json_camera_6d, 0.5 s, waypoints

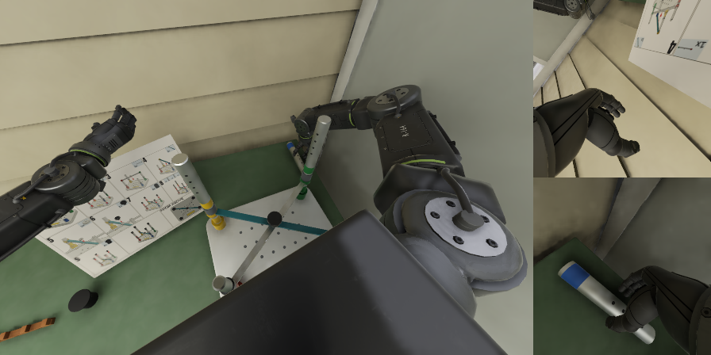R 151 -104 813, -40 62 67, 86 1 51, 45, tips 13 11 104, 18 68 106, 3 68 106, -11 68 102, -23 70 92. L -402 -145 463, -58 -68 44, -81 46 -37, 51, tips 12 -7 104, 17 -71 106, 4 -71 106, -10 -71 102, -23 -73 92. Base. Camera 651, 0 -57 -82
{"right": {"position": [0.151, -0.104, 0.813], "rotation": [-0.305, -0.786, 0.538, 0.862, 0.012, 0.506], "gripper": 0.045, "thumb": [0.013, 0.011, 0.104], "index": [0.018, 0.068, 0.106], "middle": [0.003, 0.068, 0.106], "ring": [-0.011, 0.068, 0.102], "little": [-0.023, 0.070, 0.092]}, "left": {"position": [-0.402, -0.145, 0.463], "rotation": [-0.055, 0.569, 0.820, -0.810, 0.455, -0.370], "gripper": 0.051, "thumb": [0.012, -0.007, 0.104], "index": [0.017, -0.071, 0.106], "middle": [0.004, -0.071, 0.106], "ring": [-0.010, -0.071, 0.102], "little": [-0.023, -0.073, 0.092]}, "base": [0.000, 0.000, 0.000]}

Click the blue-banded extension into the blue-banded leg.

{"right": {"position": [0.143, -0.092, 0.825], "rotation": [-0.305, -0.787, 0.536, 0.862, 0.011, 0.506], "gripper": 0.045, "thumb": [0.013, 0.010, 0.105], "index": [0.018, 0.068, 0.106], "middle": [0.003, 0.068, 0.106], "ring": [-0.011, 0.068, 0.102], "little": [-0.023, 0.070, 0.091]}, "left": {"position": [-0.402, -0.145, 0.462], "rotation": [-0.055, 0.569, 0.821, -0.810, 0.455, -0.370], "gripper": 0.051, "thumb": [0.013, -0.007, 0.104], "index": [0.017, -0.072, 0.106], "middle": [0.004, -0.072, 0.106], "ring": [-0.010, -0.071, 0.102], "little": [-0.023, -0.073, 0.091]}, "base": [0.000, 0.000, 0.000]}
